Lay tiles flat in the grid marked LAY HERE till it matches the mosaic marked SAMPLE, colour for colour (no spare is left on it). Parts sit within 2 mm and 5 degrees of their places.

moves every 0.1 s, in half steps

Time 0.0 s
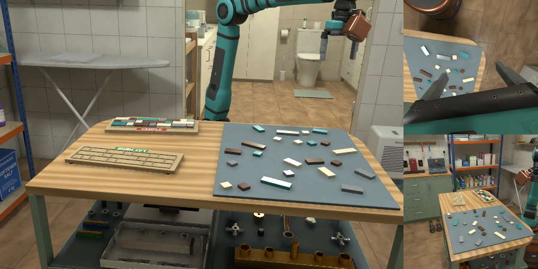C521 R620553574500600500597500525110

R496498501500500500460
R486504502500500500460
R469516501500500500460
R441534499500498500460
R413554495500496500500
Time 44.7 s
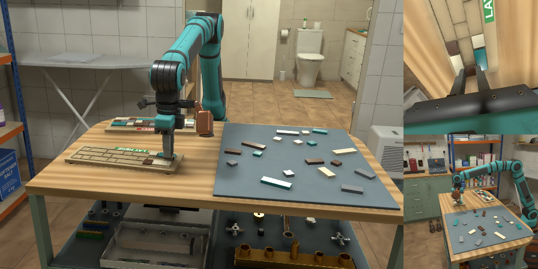C521 R477612496500600500520500598024

R501516504
R501514502
R502508501
hold
hold
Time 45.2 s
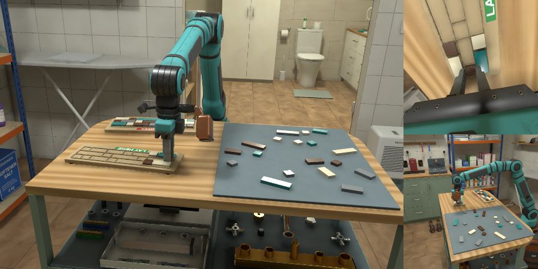C521 R477615496500600500520500598024

hold
R501496502500500500512
hold
hold
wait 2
R505484503
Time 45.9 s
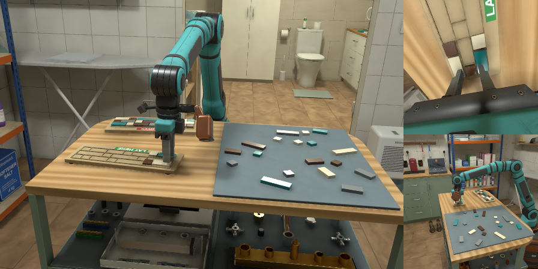C521 R477615496500600500520500598036

R515472500
R541458492500502500500
R572456482
R604466472500504500500
R624478466
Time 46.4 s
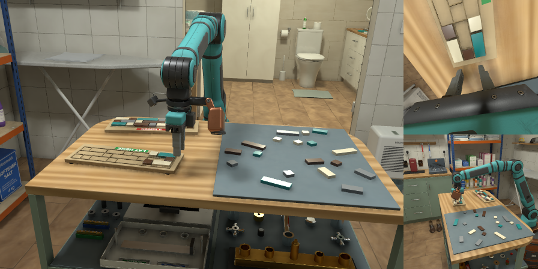C521 R487609493500600500521500598036

R631492464500504500500
R633496463
R633498463500504500500
R636496465
R636496465499504498500
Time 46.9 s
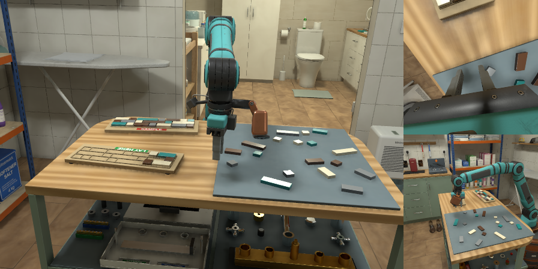C521 R515608485499600500524500597036

R636498465
R635498463499504498500
R635496463
R635498463500504500500
R634496465
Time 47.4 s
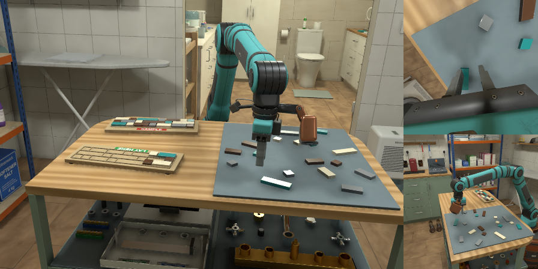C521 R544608476500600500526500597036

R634498465500504500500
R634498465
R634498465498504499500
R633498463
R633498463499504498500
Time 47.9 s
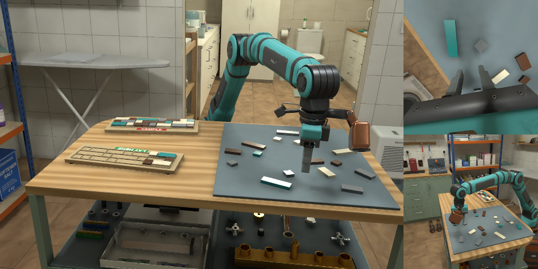C521 R573608468500600500529500596036

R633502463
R624512466500504500500
R606520472
R574524482
R541526490499502498500
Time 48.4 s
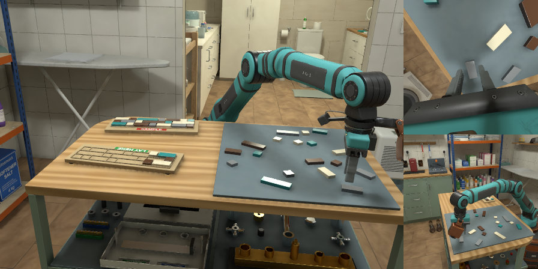C521 R598611461499600500531500595036

R516516497
hold
hold
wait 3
R496498501
R494498502
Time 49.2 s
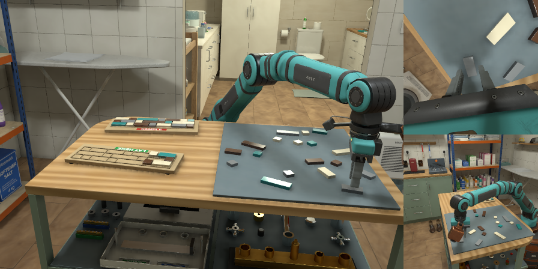C521 R600613460500600500531500595036

hold
hold
hold
R499508502
R497516503
R497522503
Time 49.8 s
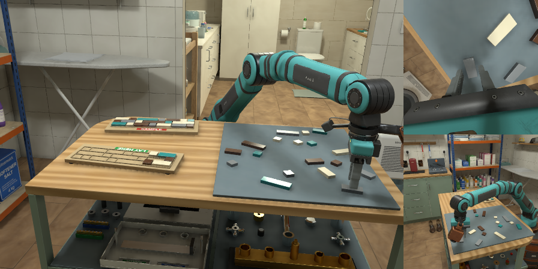C521 R599615460500600500531500595036

R498518501
hold
hold
R499498502
R499496502500500500464
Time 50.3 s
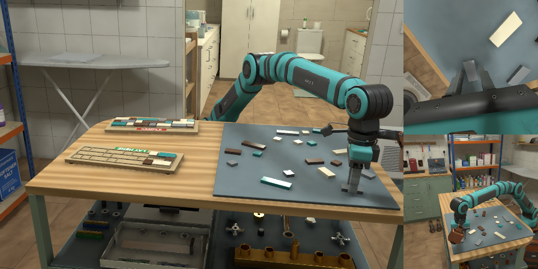C521 R599618460500600500531500595036

hold
R499498502
hold
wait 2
R497484503
R489470505
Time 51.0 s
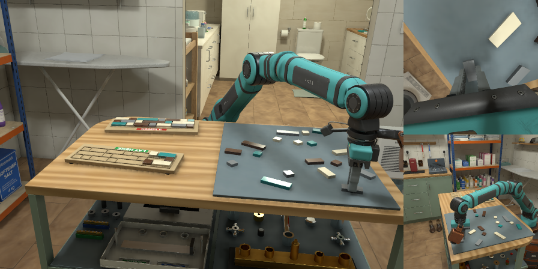C521 R599617460500600500531500595024

R464452511500498500500
R435444520
R402452528
R381468534500498500500
R367486538500496500500
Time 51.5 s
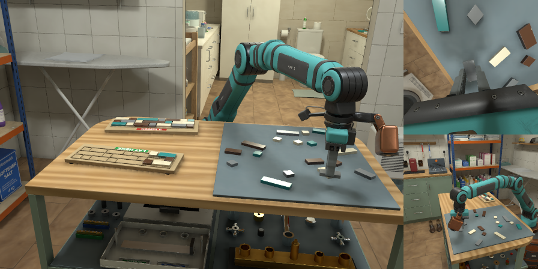C521 R582608465500600500530500595024

R366494539
R366496539500496500500
R366496539
R366496539
R366496539501498502500
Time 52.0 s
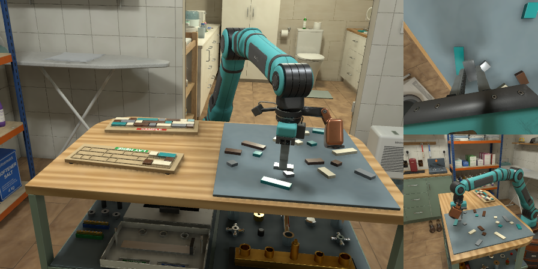C521 R553608473501600500528500596024

R366496539501496502500
R367496538
R368496540500496500500
R368496540
R368496540498496501500
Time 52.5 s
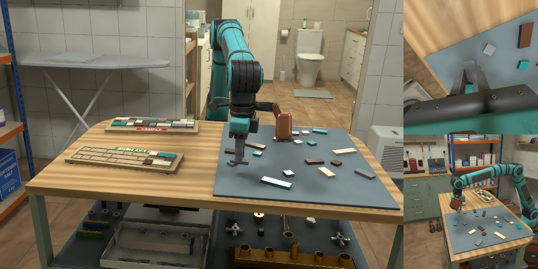C521 R524608481501600500525500597024

R367496538
R367496538501496502500
R367496538
R368498540501496502500
R368498540
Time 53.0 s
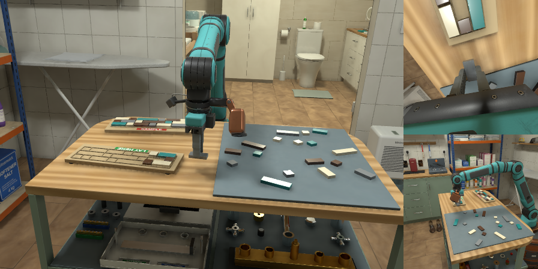C521 R495608489500600500522500597024

R368496540
R370500540500498500500
R381506536500496500500
R397512532
R429518522501498502500
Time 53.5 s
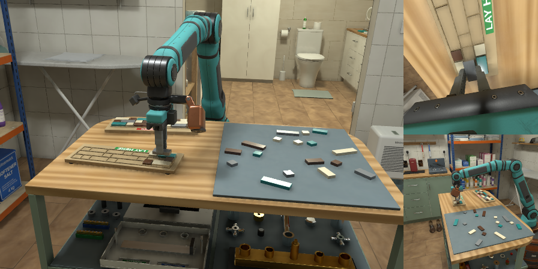C521 R469610497501600500520500598024

R458518513501498502500
R485512507
hold
hold
R501496502
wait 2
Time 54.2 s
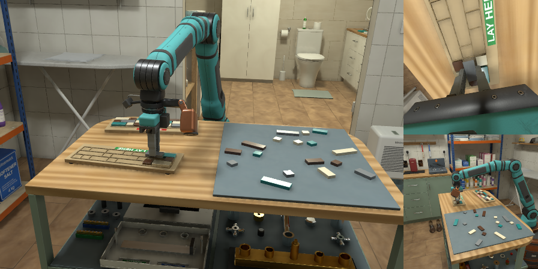C521 R466612498500600500520500598024

hold
R503496503
R505496503
hold
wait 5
R501506502
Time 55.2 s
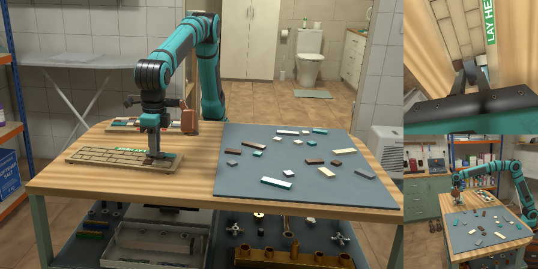C521 R466612498500600500520500598024

R499514504
R499518504
R501514504
hold
hold
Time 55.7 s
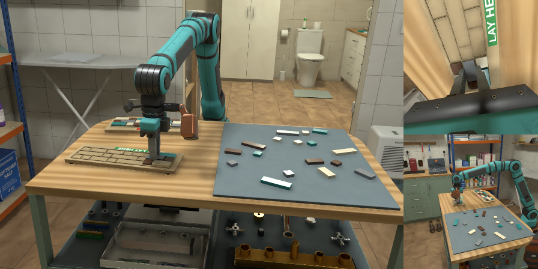C521 R466615498500600500520500598024

hold
R501498502500500500512
hold
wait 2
R501496502
R505484503
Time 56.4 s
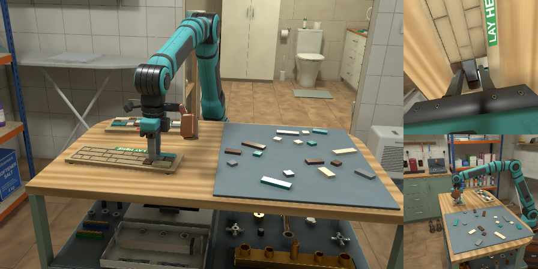C521 R466615498500600500520500598036

R514472506500502500500
R542458514
R570456525500504500500
R598464535500506500500
R612478539500506500500
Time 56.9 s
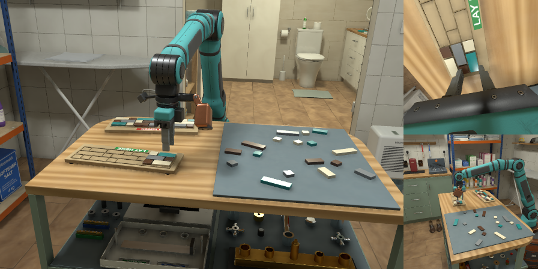C521 R478608502500600500522500597036

R619490539500506500500
R619494541500506500500
R619496541500506500500
R619496541500506500500
R619498541499506498500
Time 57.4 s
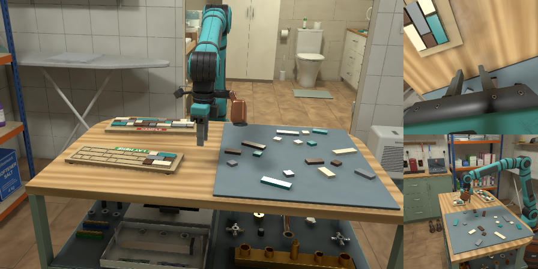C521 R504608510499600500527500596036

R619502539499506498500
R614508538499506498500
R603518535500506500500
R575526525
R543524516
